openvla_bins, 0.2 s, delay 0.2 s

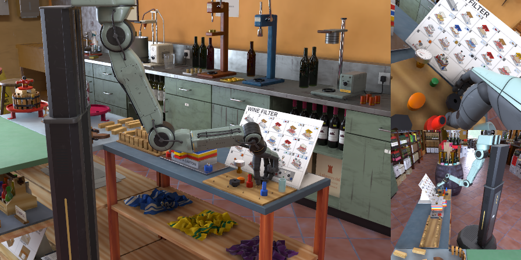R 283 200 2038, 2 96 29, 63 -24 74, 55, tips 19 19 149, 30 93 150, 8 93 150, -13 48 80. Base. Camera 763, -1 -96 -27

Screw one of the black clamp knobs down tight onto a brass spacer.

128 128 128 128 128 128 99 128 129 128 128 126 128 128 126 128 128 128 128 128 128 128
